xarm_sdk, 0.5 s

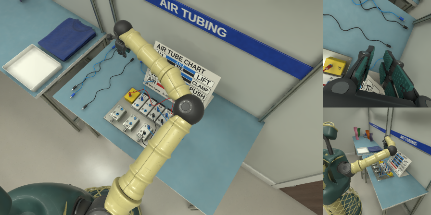R 893 -241 251, 28 16 -95, 85 -50 17, 23. Base. Camera 90 -446 1191, 43 0 -90, -1 -100 0
arm.set_servo_cartesian([892.8, -240.9, 250.7, 170.0, -16.1, 62.1])
arm.set_gripper_position(172)
base.move(0.0, 0.0, 0.0)

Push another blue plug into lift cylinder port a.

arm.set_servo_cartesian([964.6, -261.4, 170.4, 172.6, -31.0, 27.8])
arm.set_gripper_position(286)
